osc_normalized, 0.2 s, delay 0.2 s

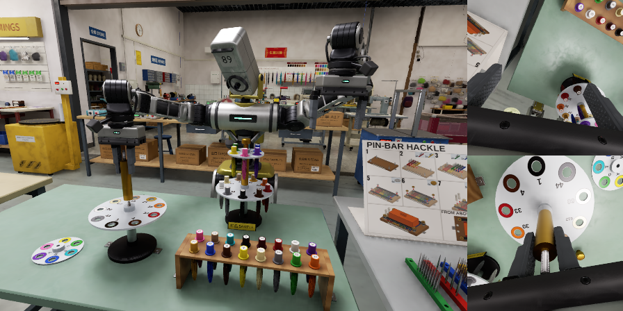R 567 -268 255, 0 0 -100, 6 -100 0, 25. L 490 290 395, 0 0 -100, 23 -97 0, 110. Base. Camera 1170 133 477, -95 -15 -26, -16 99 2

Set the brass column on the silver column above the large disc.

[-0.003, 0.003, -0.004, 0.000, 0.000, 0.000, 0.66, 0.000, 0.000, 0.000, 0.000, 0.000, 0.000, -1.00, 0.000, 0.000, 0.000]
